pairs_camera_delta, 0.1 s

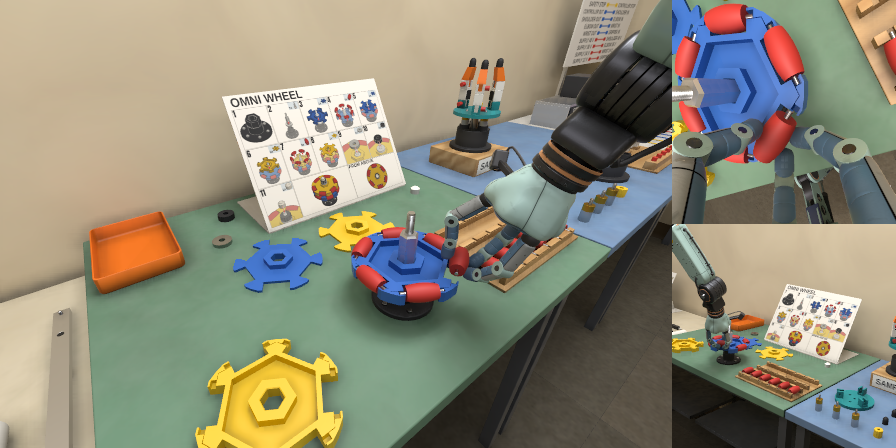R 184 53 443, -37 70 62, 83 55 -13, 22, tips 0 -29 148, 12 7 147, -11 7 148. Base. Camera 376, -2 -86 -51

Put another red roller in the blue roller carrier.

position x=+0 y=+4 z=+3 rotation rx=-0.6 ry=-0.1 rz=+0.2 grip=-15 thumb thumb_x=+0 thumb_y=+7 thumb_z=-2 index index_x=-2 index_y=-4 index_z=-2 middle middle_x=+2 middle_y=-4 middle_z=-1 | base forward=+0 left=+0 turn_left=+0.0
